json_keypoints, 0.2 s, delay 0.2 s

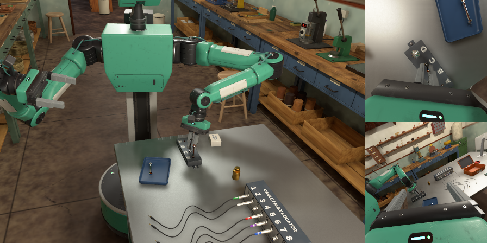R 674 -194 381, 7 98 -17, 97 -10 -20, 110. L 500 223 47, 21 -15 -97, -58 -82 0, 10. Camera 1544 66 792, -85 9 -51, 9 100 4
{"right": {"points": [665.5, -311.9, 401.4, 610.7, -187.2, 394.4, 737.3, -200.7, 368.2]}, "left": {"points": [474.6, 240.8, 163.2, 491.6, 210.6, 47.3, 509.1, 235.5, 47.4]}}

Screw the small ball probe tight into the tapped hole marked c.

{"right": {"points": [665.9, -312.5, 401.0, 611.1, -187.7, 394.0, 737.7, -201.2, 367.9]}, "left": {"points": [469.0, 206.7, 162.7, 504.0, 201.5, 47.1, 494.5, 230.4, 46.9]}}
